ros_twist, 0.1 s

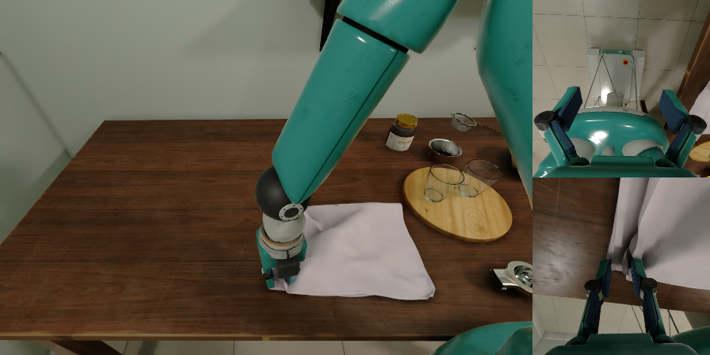R 338 -364 27, -1 0 -100, -97 -22 1, 27. L 438 -36 232, 0 0 -100, 0 -100 0, 96. Camera 357 -134 506, 1 -72 -69, -100 0 -1

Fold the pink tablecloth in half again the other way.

right_twist: {linear: {x: 0.023, y: 0.005, z: 0.012}, angular: {x: 0.00, y: 0.00, z: 0.00}}
right_gripper: {position: 0.031}
left_twist: {linear: {x: 0.000, y: 0.000, z: 0.000}, angular: {x: 0.00, y: 0.00, z: 0.00}}
left_gripper: {position: 0.096}
